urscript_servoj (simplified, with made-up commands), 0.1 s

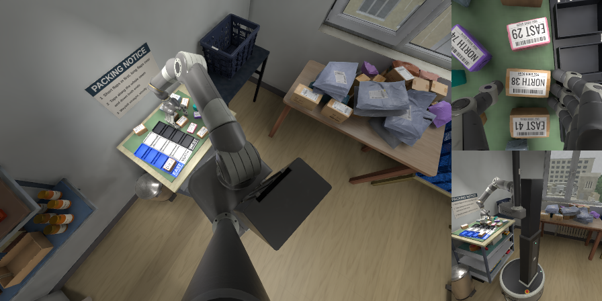R joints 18 78 30 66 -61 73 -102, 652 -31 51, -26 -7 -96, -22 98 -1, 89, tips 0 -57 176, 30 55 178, 0 55 178, -30 54 178. Torso joints 917. Base. Camera -17 121 983, 27 -24 -93, -66 -75 0
servoj([0.3156, 1.3696, 0.5304, 1.1553, -1.0705, 1.2710, -1.7836])
rq_move(107)
set_thumb([0.000, -0.057, 0.176])
set_index([0.030, 0.055, 0.178])
set_middle([0.000, 0.055, 0.178])
set_ring([-0.030, 0.054, 0.178])
set_torso([0.917])
set_base([0.000, 0.000, 0.0000])

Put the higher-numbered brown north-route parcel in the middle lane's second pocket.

servoj([0.4078, 1.2807, 0.5602, 1.3909, -1.0933, 0.9835, -1.5808])
rq_move(106)
set_middle([0.000, 0.056, 0.178])
set_ring([-0.030, 0.055, 0.178])
set_base([0.000, 0.000, 0.0001])
